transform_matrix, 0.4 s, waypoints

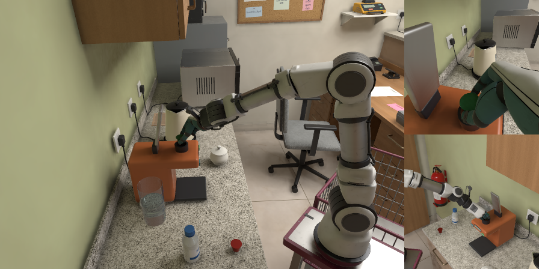R 443 -685 264, 42 -42 -80, -70 -71 0, 14, tips 15 27 124, 15 66 126, 6 45 62, -10 42 56. Camera 1038 18 812, -61 -61 -50, -69 72 -3
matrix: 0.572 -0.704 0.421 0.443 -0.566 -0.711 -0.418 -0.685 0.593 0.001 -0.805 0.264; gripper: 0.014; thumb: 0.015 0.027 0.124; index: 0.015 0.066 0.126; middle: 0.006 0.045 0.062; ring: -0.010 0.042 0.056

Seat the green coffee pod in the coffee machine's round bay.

matrix: 0.571 -0.706 0.420 0.443 -0.567 -0.709 -0.420 -0.684 0.594 0.002 -0.805 0.254; gripper: 0.011; ring: -0.010 0.043 0.056
